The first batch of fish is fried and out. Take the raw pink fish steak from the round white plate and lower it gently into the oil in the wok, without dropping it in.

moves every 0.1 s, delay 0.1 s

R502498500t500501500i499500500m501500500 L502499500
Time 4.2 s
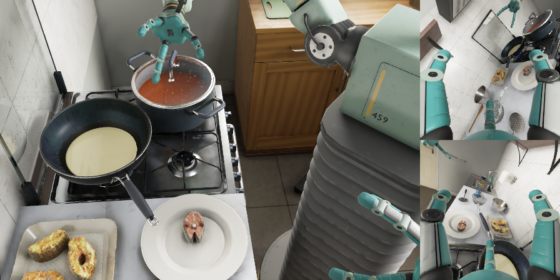C547 R473647455495507400401512506142t500418647i571541647m429541647e519587513 L556638333418507557556532576142t500582647i571459647m429459647e660676301

R503504496502499501500t500509500i492496500m508496500
R505513489506498503500t500512500i490494500m510494500
R508525479510497506500t500511500i491494500m509494500
R510536469515496508500t500508499i491495499m509495499
R512544462518495510500t500506500i491495500m509495500
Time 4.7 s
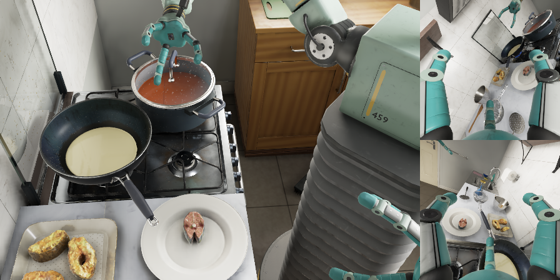C547 R474651452496512401401509505125t500430647i561535647m439535647e518587511 L556638333418507557556532576142t500582647i571459647m429459647e660676301

R513549458521494511500t500505500i491495500m509495500
R515551457522493512500t500506500i496498500m504498500
R516552457522492513500t500507500i496498500m504498500
R516551458522492513500t500499500i496497500m504498500
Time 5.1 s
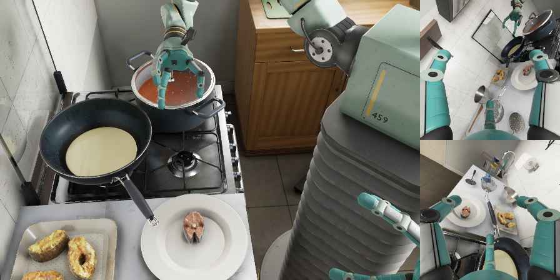C547 R477667439500531405400497499105t500437647i551530647m449530647e512587505 L556638333418507557556532576142t500582647i571459647m429459647e660676301

R516550458521491514500t500508501i483490499m517490499
R517547459521491514500t500502500i500499500m500499500
R517544461520492514500t500507500i495497500m505497500
R517538465519493513500t500499499i508505500m492504500
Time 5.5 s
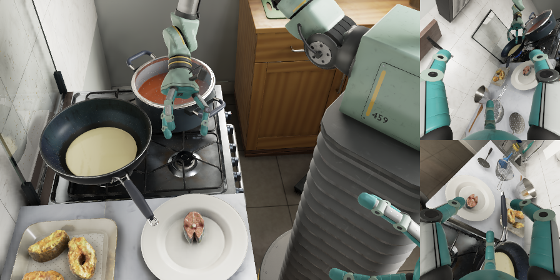C547 R482684426502552415402484488085t500444647i541524647m458524647e504590498 L556638333418507557556532576142t500582647i571459647m429459647e660676301

R517532470517494513500
R517524476514495512500
R516517481510496512500
R514517480507497510500m499501500
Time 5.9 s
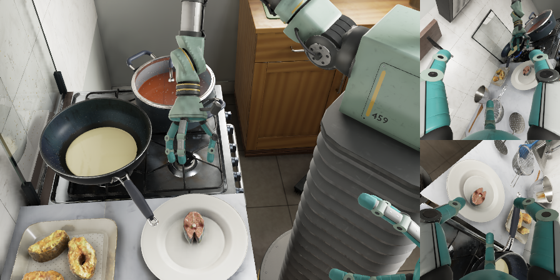C547 R487696415500568426406474477097t500443646i548528647m452528647e499600500 L556638333418507557556532576142t500582647i571459647m429459647e660676301

R511523475505497509500
R507528472504497506500
R504528474504497504500
R502521482503497502500
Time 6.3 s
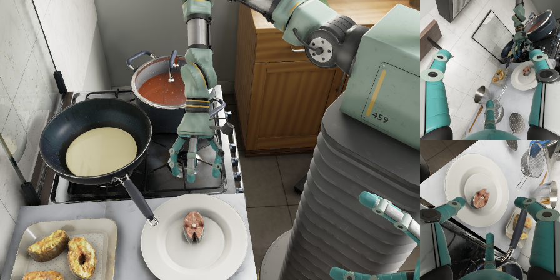C547 R490703408495572431410467471098t500443646i549529647m451528647e497623508 L557637333418507557556532576142t500582647i571459647m429459647e660676301

hold
R502504497
hold
hold
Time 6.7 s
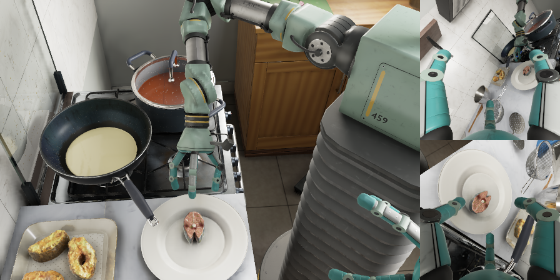C547 R490709403496574433412466468098t500443646i549529647m451528647e496637507 L556638333418507557556532576142t500582647i571459647m429459647e660676301

hold
hold
hold
R502497501
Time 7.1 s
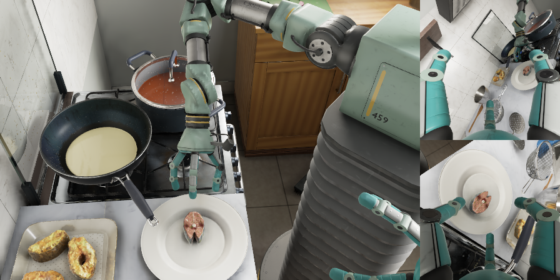C547 R490709403496574433412466468098t500443646i549529647m451528647e496637507 L556638333418507557556532576142t500582647i571459647m429459647e660676301

R503497501
hold
R503498501
R502498501
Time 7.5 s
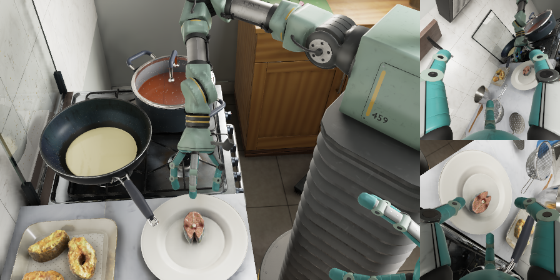C547 R490709403496574433412466468098t500443646i549529647m451528647e496637507 L556638333418507557556532576142t500582647i571459647m429459647e660676301

hold
hold
R502505495t500505500i496497500m504498500
R502513488i491495500m509495500
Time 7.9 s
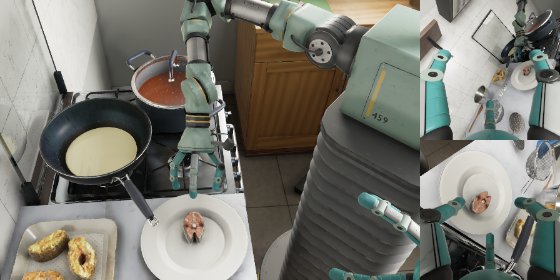C547 R490708403496574433412466468098t500443646i549529647m451528647e496637507 L556638333418507557556532576142t500582647i571459647m429459647e660676301

R501525480t500505500i496497500m504498500
R500533474500501500500i496498500m504498500
R500537472t500502500i497498500m503498500
R501536474t500504500
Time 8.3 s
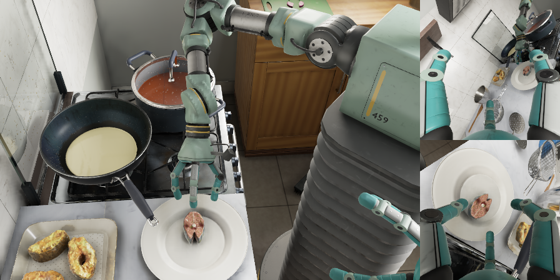C547 R490715398496574432411466468085t500448646i543525647m457525647e496652505 L556638333418507557556532576142t500582647i571459647m429459647e660676301

R501531480t500502500
R502525485t500506500i493496499m507496499
R501518491t500507500i494497500m506496500
R501512494t500512500i490494500m510494500
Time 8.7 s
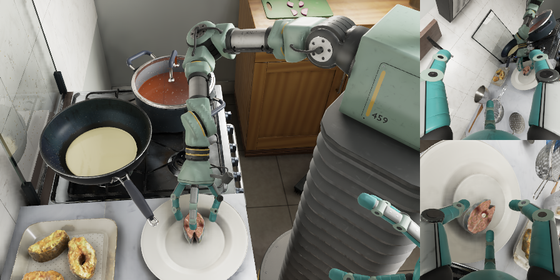C547 R490726391496574433411466469077t500452646i540523647m460523647e498669500 L556638333418507557556532576142t500582647i571459647m429459647e660676301

R501506497t500512500i490494500m510494500
Rt500512500i490494500m498501500
Rt500499500i490494500
Rt500501500i499500500m503496499
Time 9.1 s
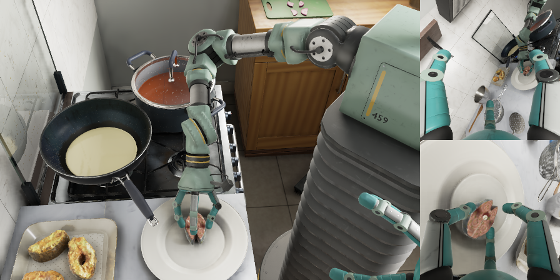C547 R490729389495574433411466469055t500463647i528516646m468520647e499673498 L556638333418507557556532576142t500582647i571459647m429459647e660676301

Rt500502499i497499499m512492498
Rt500507498i497498497m513492497
Rt500508498m510493498
Rt500510498i496498499m507492498
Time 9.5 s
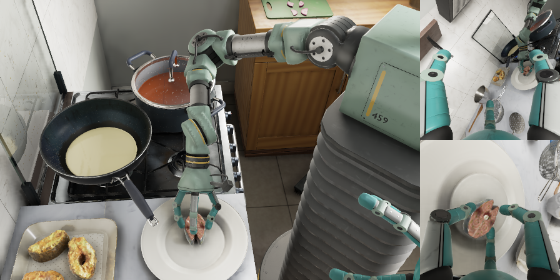C547 R490729389495574433411466469051t500463647i523514645m470520647e499673498 L556638333418507557556532576142t500582647i571459647m429459647e660676301

Rt500509498i498499500m506491498
Rt500508498m506490498
hold
R501496501
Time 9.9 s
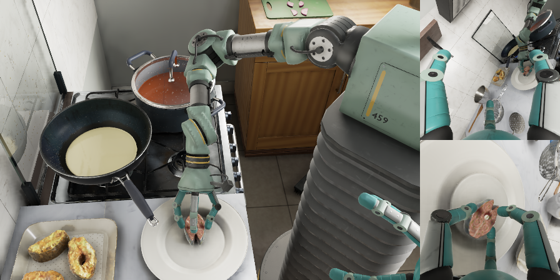C547 R490729389495574433411466469047t500465647i520512644m470520647e499673498 L556638333418507557556532576142t500582647i571459647m429459647e660676301

R501489501
R501479503
R502465507
R502454513
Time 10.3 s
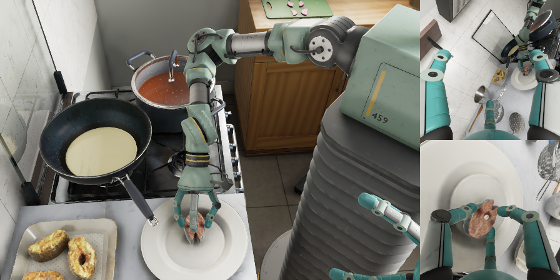C547 R490726389495574433411466469047t500465647i520512644m469520647e498669499 L556638333418507557556532576142t500582647i571459647m429459647e660676301

R502447520m507489497
R503446525
R503454526
R503463524
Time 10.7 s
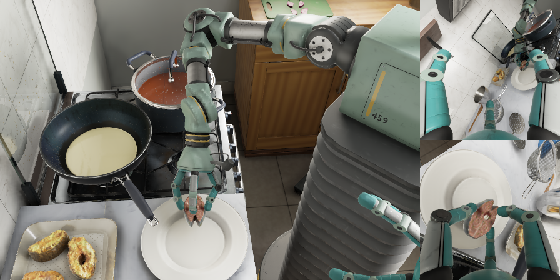C547 R490712394495574433411466469048t500464647i520512644m469519647e496656503 L556638333418507557556532576142t500582647i571459647m429459647e660676301

R503474518
R503482513
hold
R502495504
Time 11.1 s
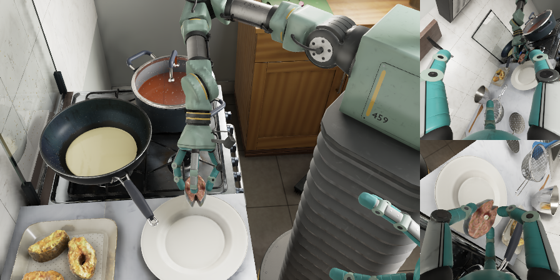C547 R491703400495574433411466469048t500464647i520512644m469519647e496637507 L556638333418507557556532576142t500582647i571459647m429459647e660676301

hold
hold
hold
hold
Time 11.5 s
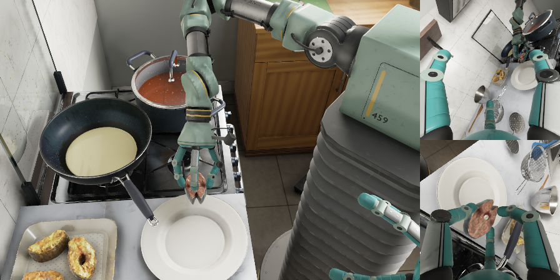C547 R491702401495574433411466469048t500464647i520512644m469519647e496635507 L556638333418507557556532576142t500582647i571459647m429459647e660676301

R494493506500503500500
R486488512500508500500
R473483522500513500500
R464481529500518500500
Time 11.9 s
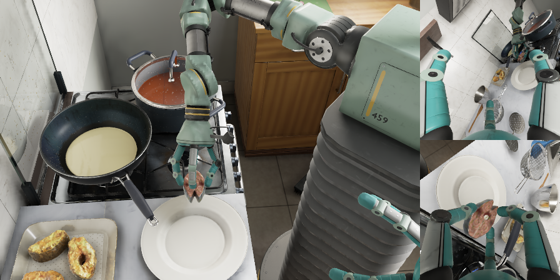C547 R489701402494574433410466471048t500464647i520512644m469519647e496631508 L556638333418507557556532576142t500582647i571459647m429459647e660676301

R455482538501522500500
R450485543501524500500
R446490547501525500500
R445494548501526500500
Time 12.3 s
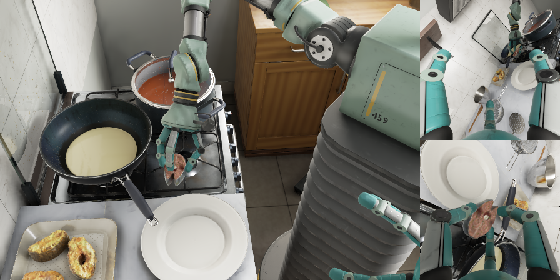C547 R475696413480574436406467491048t500464647i520512644m469519647e501616510 L556638333418507557556532576142t500582647i571459647m429459647e660676301

R445498548501526500500
R445501547501526500500
R445505546501526500500
R445508545501526500500
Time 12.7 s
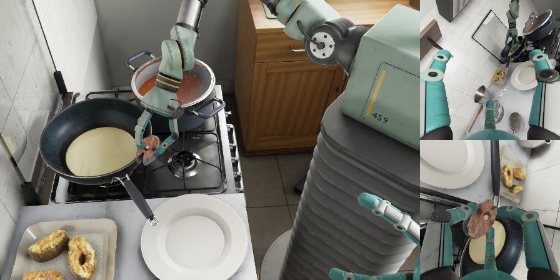C547 R457695428463575445407467517048t500464647i520512644m469519647e505611513 L556638333418507557556532576142t500582647i571459647m429459647e660676301

R445512543501526500500
R445516541501526500500
R446523536501526500500
R448530531501526500500
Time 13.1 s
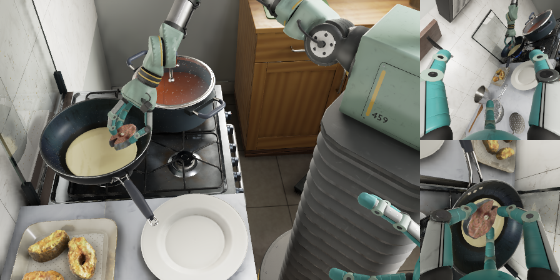C547 R436700444449576460417468545048t500464647i520512644m469519647e503617513 L556638333418507557556532576142t500582647i571459647m429459647e660676301

R455538523501523500500
R462542515501519500500
R472542507501513500500
R481539502500509500500
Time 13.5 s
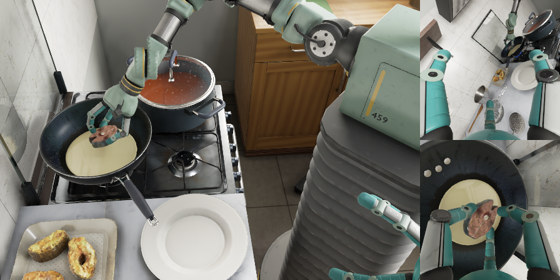C547 R422710451442576472429468562048t500464647i520512644m469519647e499628511 L556638333418507557556532576142t500582647i571459647m429459647e660676301

R488532500
R493527499500503501500
R496521499
R498517499
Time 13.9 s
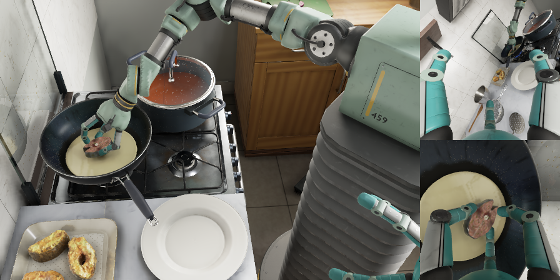C547 R416722452440576477434468568048t500464647i520512644m469519647e496640507 L556638333418507557556532576142t500582647i571459647m429459647e660676301

R499513499
R499510499500501500500
R500507499
R500505500
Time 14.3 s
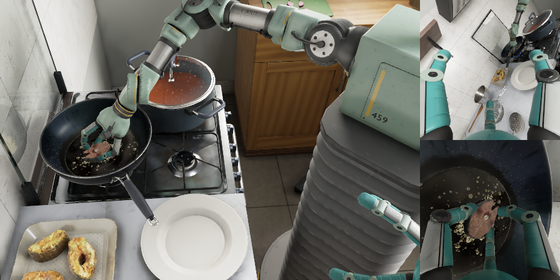C547 R415727452439576478434467568048t500464647i520512644m469519647e495645506 L556638333418507557556532576142t500582647i571459647m429459647e660676301

R501502500
Rt500508498i499499500m511493497
hold
hold
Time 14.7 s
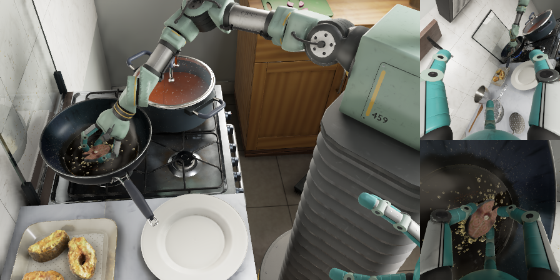C547 R415729452439576478435468569047t500465646i520511644m470520647e495646505 L556638333418507557556532576142t500582647i571459647m429459647e660676301

hold
hold
Rt500503499i506504501m503494498
Rt500496500i513508502m496498499
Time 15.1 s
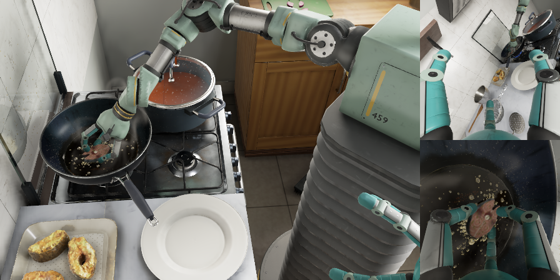C547 R415729452439576478435468569046t500465646i519511644m471521647e495646505 L556638333418507557556532576142t500582647i571459647m429459647e660676301

Rt500493500i516510502m493500500
Rt500493500m493500500
Rt500495500m494501500
Rt500499500m497500500
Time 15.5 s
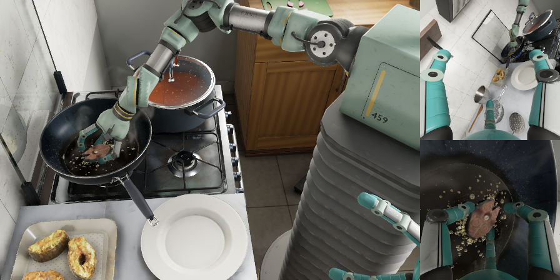C547 R415729452439576478435468569064t500459646i533520646m466521647e495646505 L556638333418507557556532576142t500582647i571459647m429459647e660676301

Rm499500500
R502496500t500494500i507504500m494504500
R502492500t500485500i514508500m487508500
R503484501t500483500i516509500m486509500
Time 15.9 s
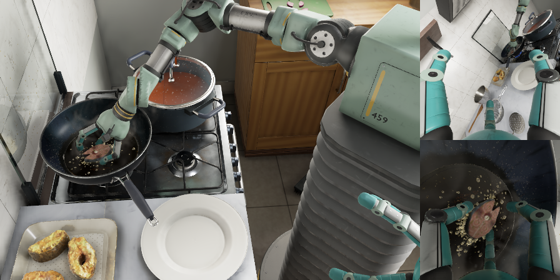C547 R415729452439576478435468568075t500454646i539523646m460523647e495646505 L556638333418507557556532576142t500582647i571459647m429459647e660676301

R504473501i511506500
R506460502
R510445503m498501500
R514435505
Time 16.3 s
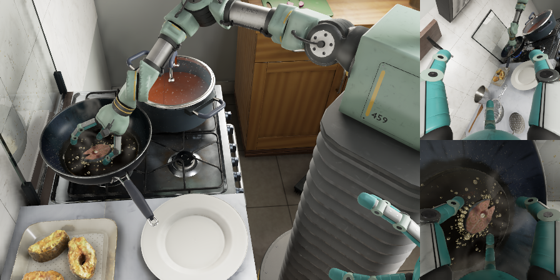C547 R416721452439576478435468569104t500440646i552530647m448530647e496638508 L556638333418507557556532576142t500582647i571459647m429459647e660676301

R519429507
R523429508
R527432509
R527439509
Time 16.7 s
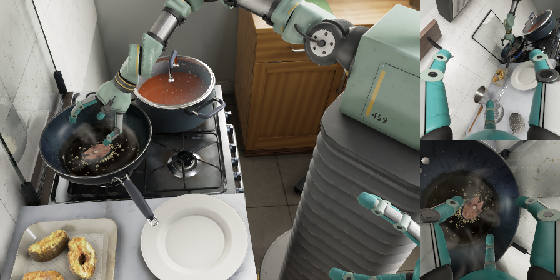C547 R421699454439576478435467569104t500440646i552530647m448530647e502620513 L556638333418507557556532576142t500582647i571459647m429459647e660676301

R525450508
R520464507
R513479504
hold
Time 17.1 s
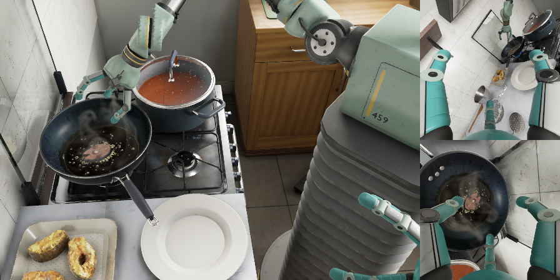C547 R428685456439576478435467569104t500440646i552530647m448530647e508610515 L556638333418507557556532576142t500582647i571459647m429459647e660676301

hold
hold
hold
hold
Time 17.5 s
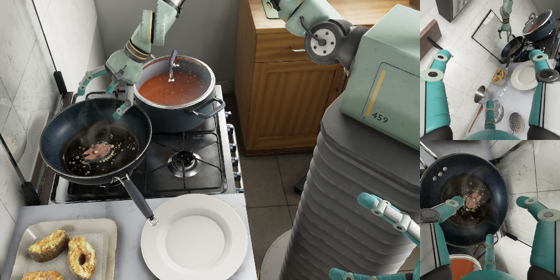C547 R429683457439576478435468568104t500440646i552530647m448530647e509607516 L556638333418507557556532576142t500582647i571459647m429459647e660676301

hold
hold
hold
hold
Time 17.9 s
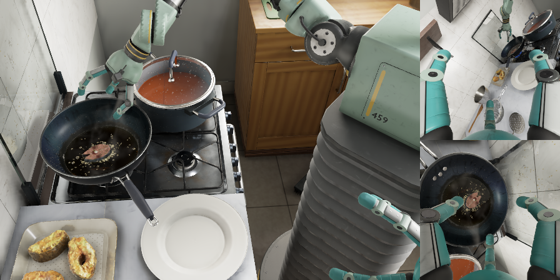C547 R429683457439576478435468568104t500440646i552530647m448530647e509607516 L556638333418507557556532576142t500582647i571459647m429459647e660676301

hold
hold
hold
hold
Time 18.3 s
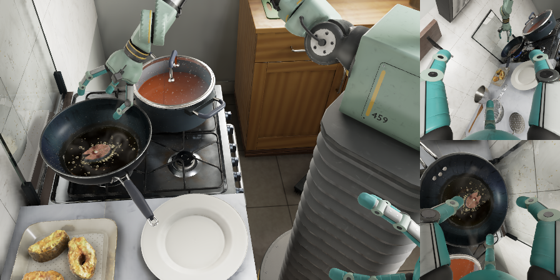C547 R429683457439576478435468568104t500440646i552530647m448530647e509607516 L556638333418507557556532576142t500582647i571459647m429459647e660676301

hold
hold
hold
hold
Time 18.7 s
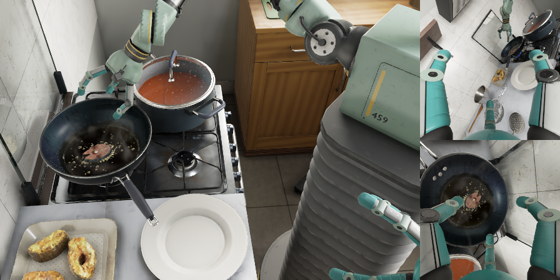C547 R429683457439576478435468568104t500440646i552530647m448530647e509607516 L556638333418507557556532576142t500582647i571459647m429459647e660676301

done
